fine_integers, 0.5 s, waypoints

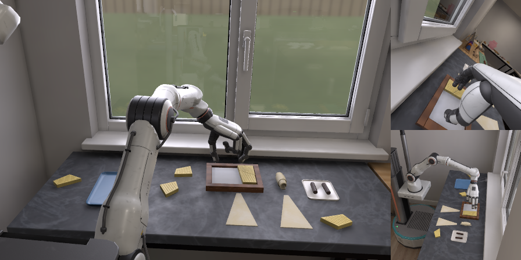R 763 -216 80, 1 -9 -100, 11 -99 9, 74, tips 22 19 177, 34 113 178, 9 114 178, -14 57 94, -30 55 84. Base. Camera -429 -220 696, 91 10 -39, 12 -99 1
76314,-21571,8026,30502,1630,104,7364,2167,1879,17668,3365,11324,17798,875,11423,17825,-1377,5741,9375,-2985,5518,8447,0,0,0

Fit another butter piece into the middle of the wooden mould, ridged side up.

75021,-4260,6413,31142,3902,27,7337,2152,1918,17666,3362,11337,17800,875,11323,17825,-1390,5788,9348,-2989,5560,8383,1,-6,-3
